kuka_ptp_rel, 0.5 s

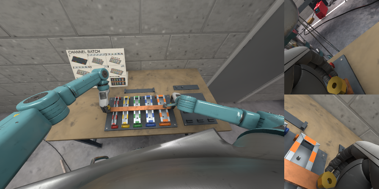R joints 10 55 -45 128 4 -83 85, 358 -294 79, 0 0 -100, 89 -45 0, 31, tips 16 21 124, 21 67 125, 4 67 126. L joints 69 5 -86 40 91 -104 -148, 443 126 79, 0 0 -100, 100 -7 0, 32, tips 15 -21 125, 21 -69 125, 4 -67 125. Torso joints 399. Base. Head -15 55. Camera 110 -19 639, 55 -15 -82, -26 -97 0

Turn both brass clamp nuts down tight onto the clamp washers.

R: PTP_REL {A1 11.14, A2 16.55, A3 -11.65, A4 -7.55, A5 28.91, A6 44.92, A7 -49.74}
R: GRIP(39.4)
R: SET_thumb({thumb_x 0.4, thumb_y -2.2, thumb_z 0.2})
R: SET_index({index_x -0.1, index_y 5.3, index_z 0.0})
R: SET_middle({middle_x 0.0, middle_y 5.3, middle_z 0.0})
L: PTP_REL {A1 -6.81, A2 18.11, A3 9.44, A4 21.97, A5 8.55, A6 22.42, A7 45.83}
L: GRIP(39.7)
L: SET_thumb({thumb_x -0.1, thumb_y 1.3, thumb_z 0.0})
L: SET_index({index_x 0.0, index_y -4.6, index_z 0.1})
L: SET_middle({middle_x 0.0, middle_y -5.4, middle_z 0.0})
